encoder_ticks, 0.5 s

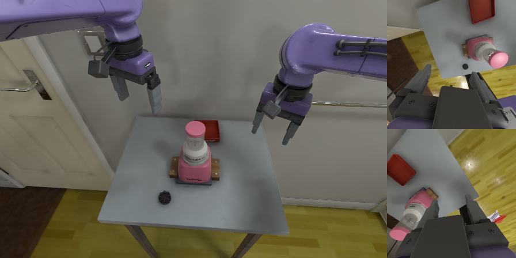R joints 157 45 36 113 -21 -96 106, 437 -233 207, 0 0 -100, -58 -82 0, 66. L joints 156 -2 24 79 19 -93 19, 518 91 268, 0 0 -100, -56 -83 0, 94. Torso joints 676. Base. Camera 130 -8 565, 68 -6 -73, -9 -100 0
3840,2562,2463,3328,1812,958,3256,66,3822,2028,2323,2949,2269,985,2259,94,676,0,0,2048

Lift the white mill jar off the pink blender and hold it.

3867,2575,2355,3326,1761,1023,3438,66,3797,1986,2443,2937,2241,995,2113,94,676,0,0,2048
